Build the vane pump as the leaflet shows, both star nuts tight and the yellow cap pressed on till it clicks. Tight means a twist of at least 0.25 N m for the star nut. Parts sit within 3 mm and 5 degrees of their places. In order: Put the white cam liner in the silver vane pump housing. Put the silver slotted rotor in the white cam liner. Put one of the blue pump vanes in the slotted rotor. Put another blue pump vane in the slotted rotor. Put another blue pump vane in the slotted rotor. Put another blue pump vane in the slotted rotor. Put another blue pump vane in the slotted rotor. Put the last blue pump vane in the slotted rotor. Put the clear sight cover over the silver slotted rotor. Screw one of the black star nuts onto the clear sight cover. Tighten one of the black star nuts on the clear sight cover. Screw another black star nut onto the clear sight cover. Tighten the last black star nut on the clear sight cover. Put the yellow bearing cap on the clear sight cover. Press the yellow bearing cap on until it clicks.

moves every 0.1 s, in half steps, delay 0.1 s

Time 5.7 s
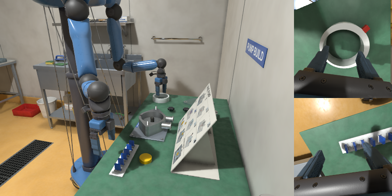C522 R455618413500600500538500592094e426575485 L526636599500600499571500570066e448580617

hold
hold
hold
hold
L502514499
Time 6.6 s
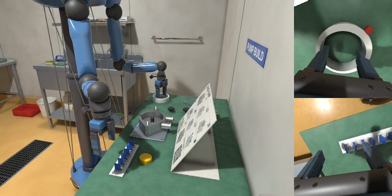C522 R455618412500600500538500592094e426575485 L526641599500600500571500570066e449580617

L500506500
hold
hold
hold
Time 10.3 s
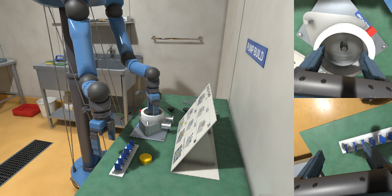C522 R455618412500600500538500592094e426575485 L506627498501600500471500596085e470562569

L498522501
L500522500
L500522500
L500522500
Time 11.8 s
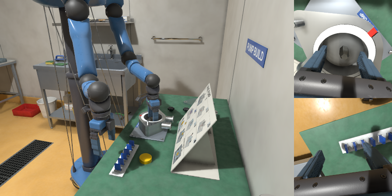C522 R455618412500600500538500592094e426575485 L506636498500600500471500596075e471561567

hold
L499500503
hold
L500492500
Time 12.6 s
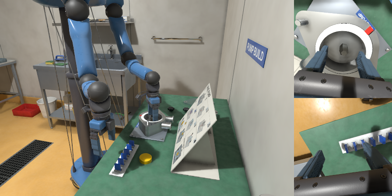C522 R455618412500600500538500592094e426575485 L507631498500600500471500596070e470562569

L534466544500514500500
L552464564500522500500
L565464578500530500500
L569470582502530499500
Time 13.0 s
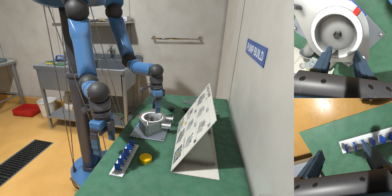C522 R455618412500600500538500592094e426575485 L514623507500600499481501598052e471565575

L564476576503526501500
L549486559503520501500
L530496537502510499500
L516500519
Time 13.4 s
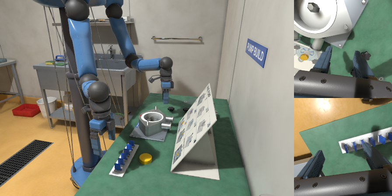C522 R455618413500600500538500592094e426575485 L527618523500600500501500600052e475568583

L505500506500502500500
hold
hold
B501500499
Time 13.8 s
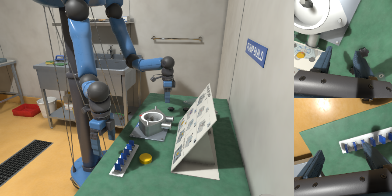C522 R455618412500600500538500592094e426575485 L529618526500600500503500600052e476568584

B503499491
B508497476
B514496460
B519494448
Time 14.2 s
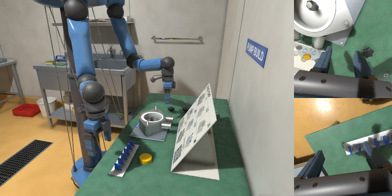C522 R449618410500600499543500590094e424575484 L529618519500600500508500600052e477568581

B522493439
B524492434
B524492434
B521493440
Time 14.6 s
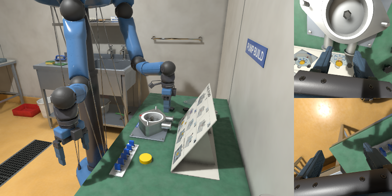C522 R426618398500600500559500581094e416575477 L525618490500600500527500596052e486568563

B517494449
B512496462
B507498478
hold
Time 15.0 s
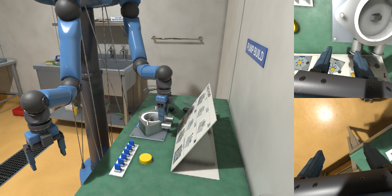C522 R407619393500600500570500571094e407575472 L518618470500600500541500591052e490568546

hold
hold
hold
hold
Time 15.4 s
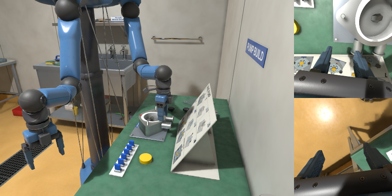C522 R406618394500600500570500571094e407575472 L518618471500600500541500591052e490568545

hold
L512500514
L528498534
L548496560
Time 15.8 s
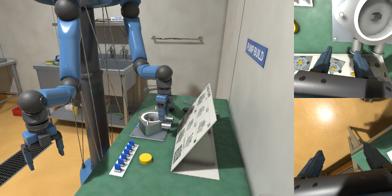C522 R406618393500600500570500571094e407575472 L521618473500600500541500591052e491569547

L565496582500502500500
L576498592500504500500
L582498594500504500500
L586498593501506499500
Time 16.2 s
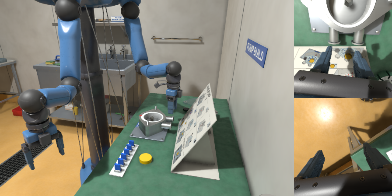C522 R406618394500600500570500571094e407575472 L535617490500600499543501590052e493573556

L588498587501506499500
L595500580501506499500
L602504575501508499500
L607508567500508500500
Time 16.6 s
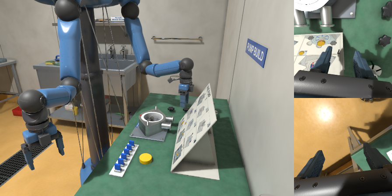C522 R406618394500600500570500571094e407575472 L555617509500600500547500588052e498574564

L611512559501506501500
L617518548501506499500
L616522539
L610528528501504499500
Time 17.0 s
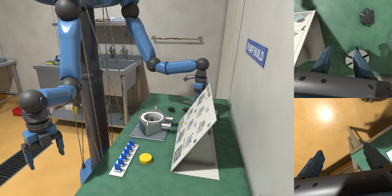C522 R406618394500600500570500571094e407575472 L580621522500600500551500586052e511570564

L598532520
L568532511
L537526504
L514514499
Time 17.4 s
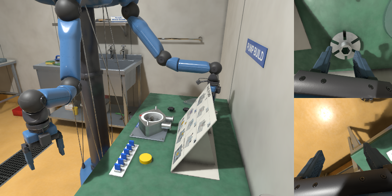C522 R406618394500600500570500571094e407575472 L598628526499600500553500585052e527560561

hold
hold
hold
L500510503
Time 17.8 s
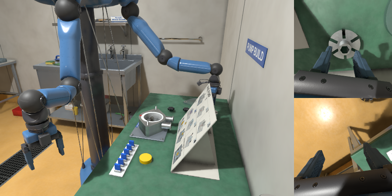C522 R406618394500600500570500571094e407575472 L599629526500600500553500585052e528558561

L500522506500502500500
L500528506
L501528501
L500526500
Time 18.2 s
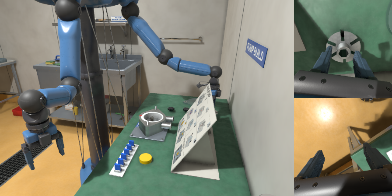C522 R406618394500600500570500571094e407575472 L599634527500600500553500585052e529558561

L499522499499500499460
L499512499499500499460
L500506500500502500460
L500502500500502500460
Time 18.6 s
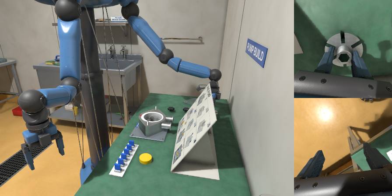C522 R406618394500600500570500571094e407575472 L599638527500600500554500584036e530557560

L499500499500500500467
hold
hold
hold
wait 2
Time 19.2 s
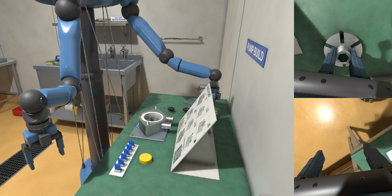C522 R406618394500600500570500571094e407575472 L599638527500600500554500584033e530556560

R500496500 L499496499
R500482500e500484500 L499482499e500482500
R499470499e500468500 L499468499e501466499
R497468500e500464500 L503454500e504460498
R494476503e500474500 L501458501e501472499
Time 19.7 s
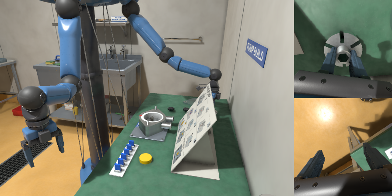C522 R407613393500600500570500571094e407569472 L599636527500600500554500584033e530551560

L500464500
hold
hold
hold
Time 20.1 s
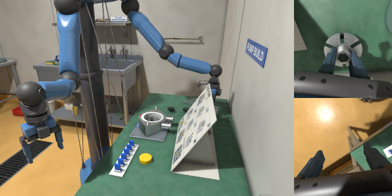C522 R406611394500600500570500571094e407568472 L599631527500600500554500584033e530550560

hold
L484480499
L465470497
L432466494500496500500
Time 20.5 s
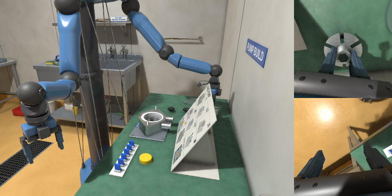C522 R407611393500600500570500571094e407568472 L598630526500600500554500584033e526554562

L405462491500492500500
L386464485500488500500
L382464481499482499500
L380466476500478500500
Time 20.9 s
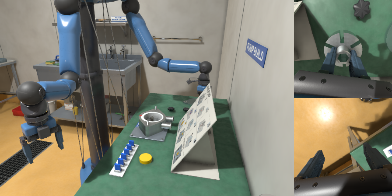C522 R407611394500600500570500571094e407568472 L580625524500600500549500587033e511563566

L381466472500476500500
L384468466500474500500
L384470464500472500500
L384472458499472499500
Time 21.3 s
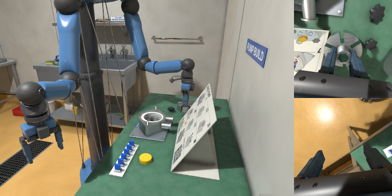C522 R406611394500600500570500571094e407568472 L553620518500600501532499595033e494570571

L385476454499474499500
L386480449499476501500
L389484446499478501500
L395490449500484500500
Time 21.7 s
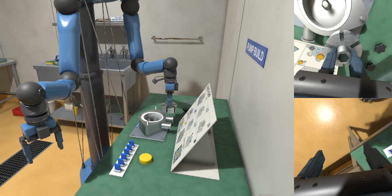C522 R406611394500600500570500571094e407568472 L528616508500600500512500599033e484572574

L406496451500488500500
L431502463
L457502476
L481498488
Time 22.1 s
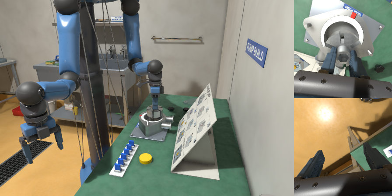C522 R406612393500600500570500571094e407568472 L508617499500600501503499600033e481572572

hold
hold
hold
hold
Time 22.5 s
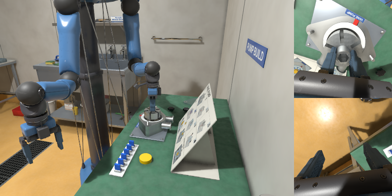C522 R406611394500600500570500571094e407568472 L506619497500600501503499600033e480572572

hold
L496488502
hold
hold
hold
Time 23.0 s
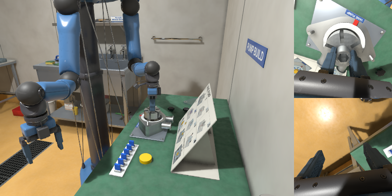C522 R406611393500600500570500571094e407568472 L506618497500600501503499600033e480572572

L499494504
L499500507
L499502507
L499502504
L499508501
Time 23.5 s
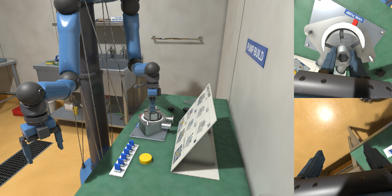C522 R406611393500600500570500571094e407568472 L506620498500600500503500600033e480572573

L499512501
L499514501
L497514500
L499514501
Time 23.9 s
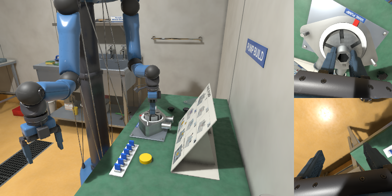C522 R406611393500600500570500571094e407568472 L506625498500600500503500600033e480572573

L499512501
L499506501
L497498500
hold
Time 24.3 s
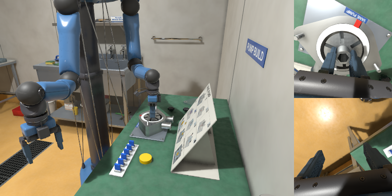C522 R406611393500600500570500571094e407568472 L506629498500600500503500600033e480572574

hold
L499500501499500499513
hold
hold
hold
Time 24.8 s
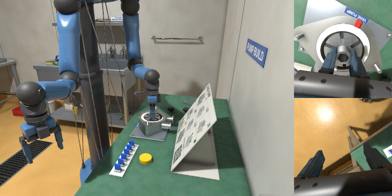C522 R406611394500600500570500571094e407568472 L506630498500600500503500600033e480572574

L499500501
hold
R509500505500500500460 L500492500
R523504519500498500460 L500474500
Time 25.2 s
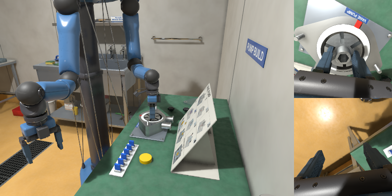C522 R406611394500600500570500571094e407568472 L506630498501600500503500600046e479572574

R547510538500494500460 L502464504500500500520
R573516557500488500500 L509464508500502500500
R590520570500484500460 L523472522501512501500
R598524577500480500460 L545478539501526501500
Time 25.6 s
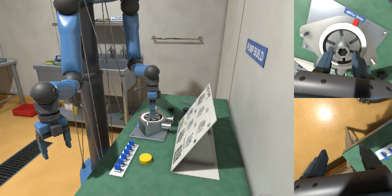C522 R419615403500600500566500576061e410571483 L507622499501600500505500600053e480573574

R601526580500478500468 L569482558500540500500
R601526580501478499500 L586486572500558500500
R601526577500476497500 L594490578500570500500
R598526574500476497500 L594494578501574499500
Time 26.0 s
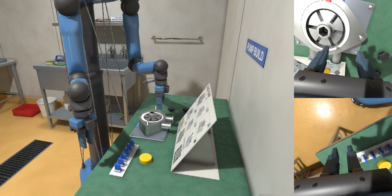C522 R438620419499600500554501584022e411573493 L521619511500600500534500594066e480573579

R596528573501478499500 L594500578501576499500
R598530577501478499500 L596502578501578499500
R598532577501480499500 L595506577501572499500
R593534570501484499500 L589510572501560499500
